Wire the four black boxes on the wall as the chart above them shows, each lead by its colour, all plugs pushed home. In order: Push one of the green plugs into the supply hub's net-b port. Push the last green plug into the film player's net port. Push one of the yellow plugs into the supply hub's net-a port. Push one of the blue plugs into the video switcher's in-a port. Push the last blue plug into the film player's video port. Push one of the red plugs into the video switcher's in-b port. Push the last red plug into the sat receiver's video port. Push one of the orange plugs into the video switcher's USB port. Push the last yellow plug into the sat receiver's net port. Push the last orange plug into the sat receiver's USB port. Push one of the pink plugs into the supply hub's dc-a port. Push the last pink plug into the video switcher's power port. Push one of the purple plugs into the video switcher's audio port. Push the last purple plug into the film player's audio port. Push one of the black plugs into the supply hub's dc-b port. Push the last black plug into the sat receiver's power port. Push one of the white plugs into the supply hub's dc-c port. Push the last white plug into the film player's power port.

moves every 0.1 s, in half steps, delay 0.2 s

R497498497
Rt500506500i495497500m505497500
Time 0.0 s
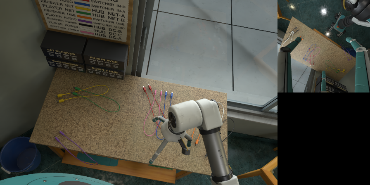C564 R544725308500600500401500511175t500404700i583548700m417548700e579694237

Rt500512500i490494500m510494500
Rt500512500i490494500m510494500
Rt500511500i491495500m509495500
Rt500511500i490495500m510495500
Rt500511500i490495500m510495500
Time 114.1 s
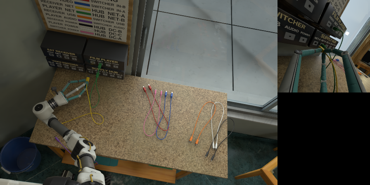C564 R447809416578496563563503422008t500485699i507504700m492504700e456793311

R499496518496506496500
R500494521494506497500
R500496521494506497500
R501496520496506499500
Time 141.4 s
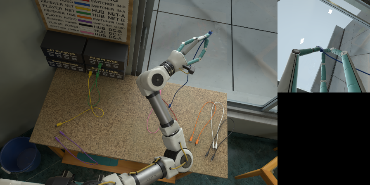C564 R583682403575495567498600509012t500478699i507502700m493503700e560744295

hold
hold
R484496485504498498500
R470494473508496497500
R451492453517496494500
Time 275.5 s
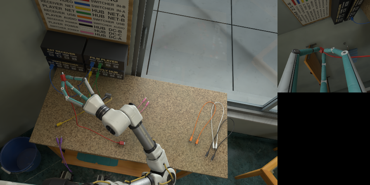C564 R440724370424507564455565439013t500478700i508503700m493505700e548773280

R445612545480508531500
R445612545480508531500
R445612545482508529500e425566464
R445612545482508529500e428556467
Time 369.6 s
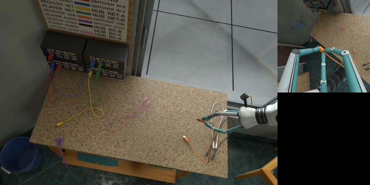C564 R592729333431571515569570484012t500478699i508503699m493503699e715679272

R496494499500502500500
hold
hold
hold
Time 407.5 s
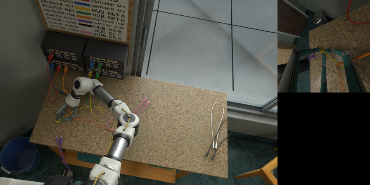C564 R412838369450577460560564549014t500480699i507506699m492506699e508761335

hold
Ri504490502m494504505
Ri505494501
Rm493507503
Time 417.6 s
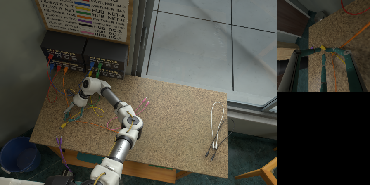C564 R421839370448574458558567547018t500482699i513507699m487507700e512763333

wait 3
R494504495
R490512491500498500500
R484524485499496499500
R479532484497494500500
R479534481
R484532485
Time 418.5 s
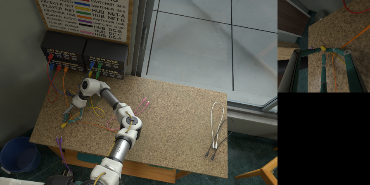C564 R419842369448574457557567547018t500482699i513507699m487507700e511764333

R488526489500498500500
R491524492
R494518495
R496512496
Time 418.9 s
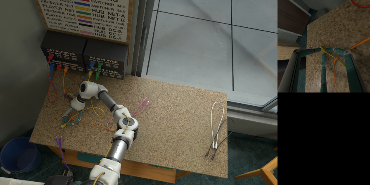C564 R417848366449573455556568548018t500482699i513507699m487507700e507767332

hold
hold
R497502497
hold
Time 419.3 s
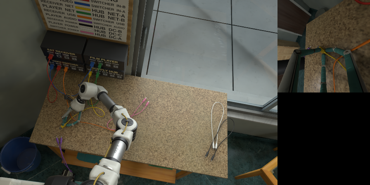C564 R416850366449573455556568548018t500482699i513506699m487506699e506768332

hold
Ri497500501m501501500
Ri483492496m518492495
hold
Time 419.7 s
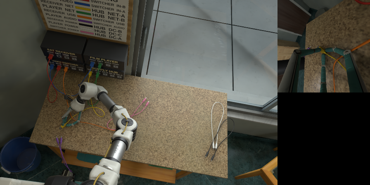C564 R416850366449573455556568548017t500482699i512506699m487506699e506768332

hold
Ri487499496m513498496
Rm512500496
hold
Rm512499496
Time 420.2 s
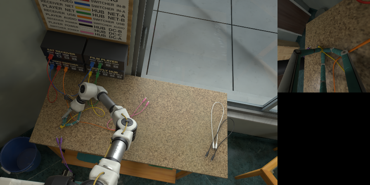C564 R416850366449573455556568548009t500482699i507500699m493501699e506769332

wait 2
R499494499
R500488500
R501476501
R504466504
R506454505
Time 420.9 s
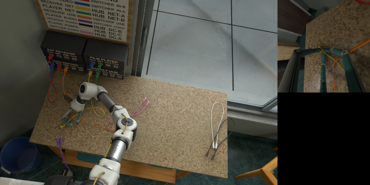C564 R416850366449573455556568548009t500482699i507501699m493501699e506768332

R507448507
R506452505
R504462504
R501478501
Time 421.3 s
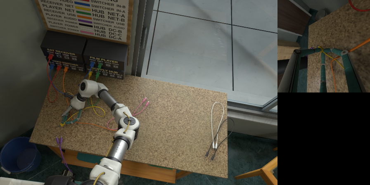C564 R417843367449574455556568548009t500482699i507501699m493501699e509765333

hold
R499496499
hold
hold
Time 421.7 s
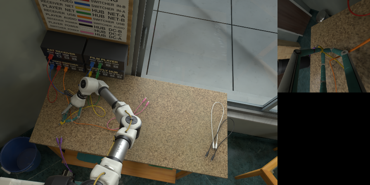C564 R418838368449573455556568548009t500482699i507501699m493501699e510763333

R497484500501506499500
R496468502500514497500
R494446503500526494500
R493428505500534492500
R490416508501540490500e556456492
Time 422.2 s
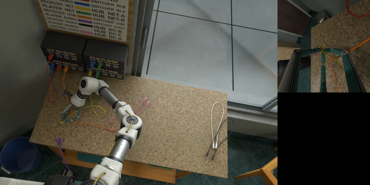C564 R418836368448574457558567546009t500482699i507501699m493501699e512762333

R489410506501542490500e555448493
R489406506500544492500e551444495
R488404508500544492500
R488406508498546490500
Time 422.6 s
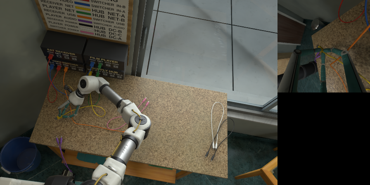C564 R417823371444577470570564532009t500482699i507501699m493501699e521755332

R486406506498546490500
R486406506498546490500
R486404506499544489500
R486406506499544489500
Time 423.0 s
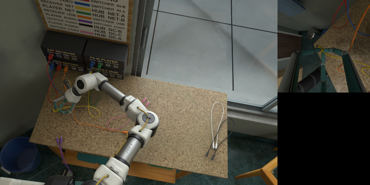C564 R415807373443580485580559511009t500482699i507501699m493501699e528744332

R485406508499544489500
R485406508501544490500
R485406508499544489500
R483406506499544489500
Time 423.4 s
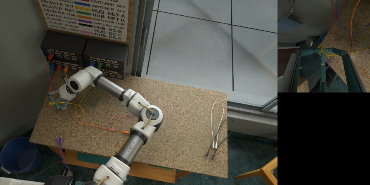C564 R413791376446584500584554488009t500482699i507501699m493502699e530731334

R482406508499546489500e475408515
R482406508499546489500e472404513
R483408509501546490500
R483418509501544490500
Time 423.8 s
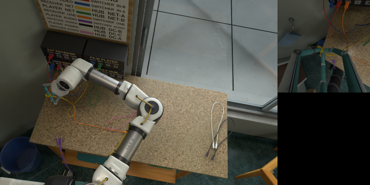C564 R411775378454587514581548466009t500482699i507501699m493502699e527716337

R484432512502544491500
R485460516505544494500
R487486520508546500500
R487510523511546502500
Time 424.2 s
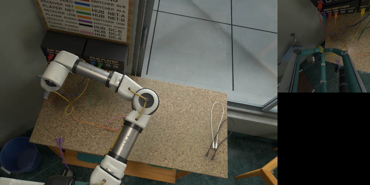C564 R409761381464590526571544445009t500482699i507501699m493502699e520701339

R487524526513544504500
R487532526513544504500
R486534528513544504500
R487534526513544504500
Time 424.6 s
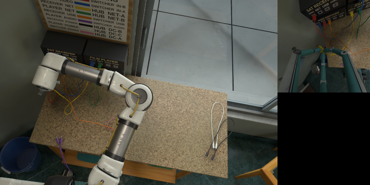C564 R408761386473588540553548430009t500482699i507501699m493502699e514695340

R486534528513544504500
R486534528513544504500
R486534528514544505500
R484534529516544504500
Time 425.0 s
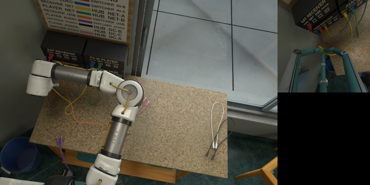C564 R407767393483584552532555423009t500482699i507501699m493502699e506694343

R484534529516544504500e429508519
R484534529513544504500e427512518
R487532532513544504500
R490530537513540504500
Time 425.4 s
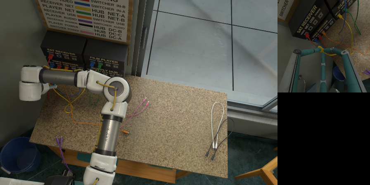C564 R405773399496578562509562422009t500482699i507501699m493502699e494695346

R494526543511532502500
R500516557507522501500
R507508566504514501500
R513504574
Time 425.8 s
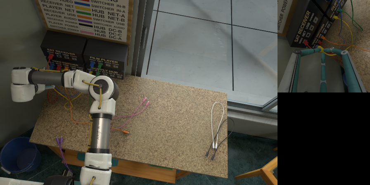C564 R404778406510574566489567427009t500482699i507501699m493502699e482699349

R515500573
R513498563
R508496548
R503498527
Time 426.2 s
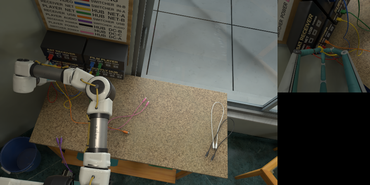C564 R407780418514573567484568429009t500482699i507501699m493502699e480702350

hold
hold
hold
hold
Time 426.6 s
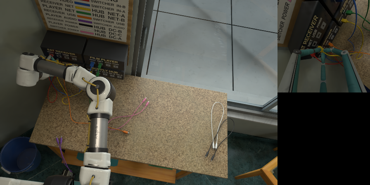C564 R408780425514573567484568429009t500482699i507501699m493502699e480703350

hold
hold
hold
hold
R496496496
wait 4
